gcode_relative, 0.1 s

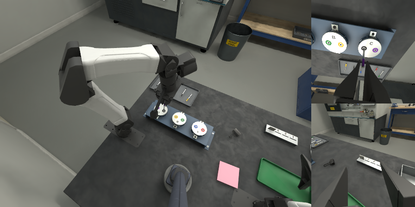R 283 -368 128, 80 53 -27, 58 -81 14, 75. L 221 179 113, 26 0 -97, 3 100 1, 14. Camera -99 36 633, 48 28 -83, 51 -86 0

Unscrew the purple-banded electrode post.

T2 G91 G1 X-0.1 Y-0.1 Z-0.1 A0.0 B0.2 C-12.0 S13.9
